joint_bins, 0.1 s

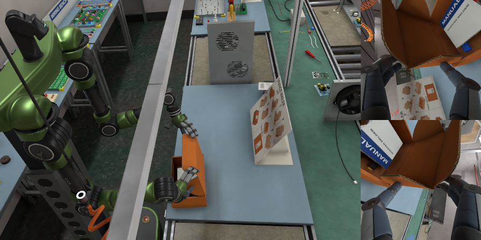R joints 7 -2 117 23 -102 -55, 524 -118 216, 51 75 -42, 24 34 91, 80, tips 0 -49 146, 12 48 147, -12 48 146. L joints 8 -2 116 24 -102 -57, 527 125 215, 51 -76 -41, -23 34 -91, 80, tips 0 49 146, 12 -48 147, -12 -48 146. Torso joints 713. Base. Camera 592 -919 1342, -7 72 -69, 99 0 -11

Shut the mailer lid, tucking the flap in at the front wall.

132 126 122 136 132 107 162 128 128 128 128 128 128 128 128 128 133 126 122 137 133 106 163 128 128 128 128 128 128 128 128 128 128 128 128 128
